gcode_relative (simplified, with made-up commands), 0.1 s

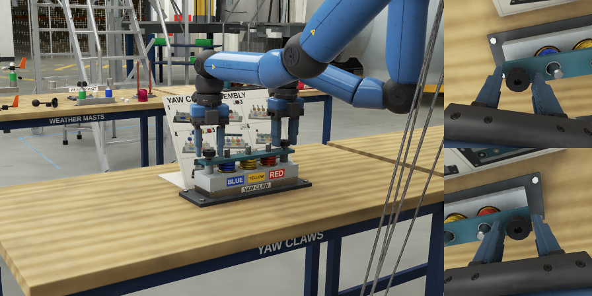R 360 -307 128, 0 0 -100, -74 -67 0, 46. L 536 -134 127, 0 0 -100, -92 -40 0, 46. Base. Camera 211 1253 463, 20 -95 -22, -98 -21 1

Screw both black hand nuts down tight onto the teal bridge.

T1 G91 G1 X0.0 Y0.0 Z0.0 A-0.1 B0.1 C6.9 S45.7
T2 G91 G1 X-0.1 Y0.6 Z0.1 A0.0 B0.0 C6.7 S45.7
